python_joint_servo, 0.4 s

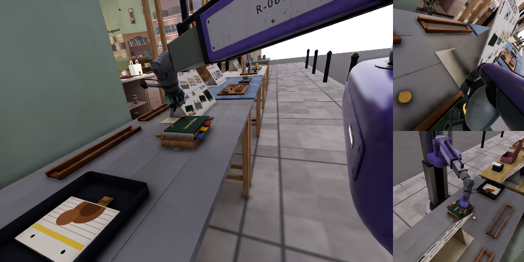R joints 14 79 114 -29 -54 53, 693 -218 889, -1 0 -100, 58 -81 0, 18, tips 17 22 105, 17 74 106, 6 36 86, -8 31 78, -18 32 70. Torso joints 700. Base. Camera 176 306 1107, 57 -73 -39, -81 -57 -12
arm.servo_j([0.236, 1.385, 0.114, -0.513, -0.942, 0.923])
arm.gripper.move(0.018)
arm.move_thumb(0.017, 0.022, 0.105)
arm.move_index(0.017, 0.074, 0.106)
arm.move_middle(0.006, 0.036, 0.086)
arm.move_ring(-0.008, 0.031, 0.078)
arm.move_little(-0.018, 0.032, 0.070)
torso.move(0.700)
base.move(0.000, 0.000, 0.000)

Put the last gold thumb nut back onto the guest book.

arm.servo_j([0.298, 1.389, 0.123, 0.093, -0.752, -0.160])
arm.move_index(0.017, 0.074, 0.105)
arm.move_middle(0.006, 0.036, 0.087)
arm.move_ring(-0.009, 0.031, 0.078)
arm.move_little(-0.018, 0.032, 0.071)
